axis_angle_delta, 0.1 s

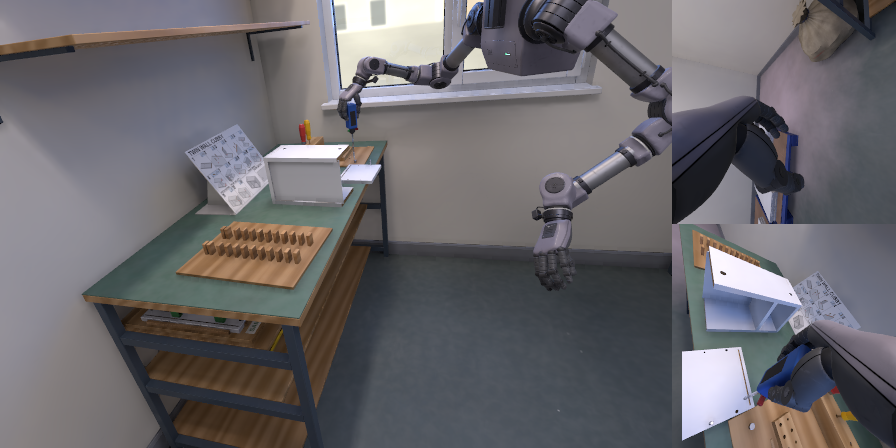R 513 -474 1056, 1 -1 -100, 92 40 0, 36, tips 15 21 124, 23 72 125, 5 72 126, -13 71 122, -32 67 110. L 108 502 816, -31 47 -83, -88 -48 6, 65, tips 15 -6 124, 24 -87 125, 5 -87 125, -14 -86 122, -36 -87 109. Base. Camera 640 1208 1417, 0 -88 -47, -99 6 -11

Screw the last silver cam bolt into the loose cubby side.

right position: -0.2 5.4 0.2; rotation: 0.05 0.02 1.00 9.5; gripper: 2.1; thumb: 0.3 3.9 -1.5; index: -0.1 -2.1 -0.6; middle: 0.0 -1.2 -0.4; ring: 0.0 -0.8 -0.2; little: 0.0 0.0 0.0
left position: 0.0 0.0 0.0; rotation: -0.33 -0.94 -0.11 0.1; gripper: 6.5; thumb: 0.0 0.0 0.0; index: 0.0 0.0 0.0; middle: 0.0 0.0 0.0; ring: 0.0 0.0 0.0; little: -0.1 0.0 -0.1
